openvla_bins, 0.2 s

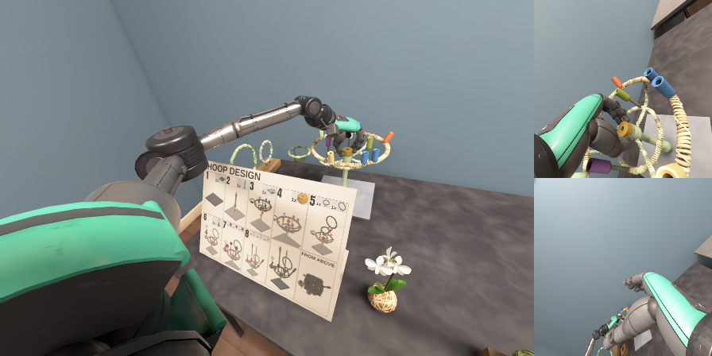R 424 -65 -47, -58 -43 69, 81 -40 43, 96, tips 15 -12 123, 21 106 124, 4 106 125, -13 107 122, -28 104 102. L 262 -90 614, 30 65 70, -92 38 5, 25, tips 16 -25 124, 24 -63 125, 6 -67 125, -10 -43 56, -22 -42 51. Base. Head 48 28. Camera 521, -15 -80 -57

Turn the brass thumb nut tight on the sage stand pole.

128 128 128 128 128 128 255 128 128 128 128 128 128 128 128 128 128 128 128 128 128 128 128 128 128 120 85 98 81 128 130 128 128 124 128 128 125 128 128 129 130 128 129 129 128 128 128 128 128
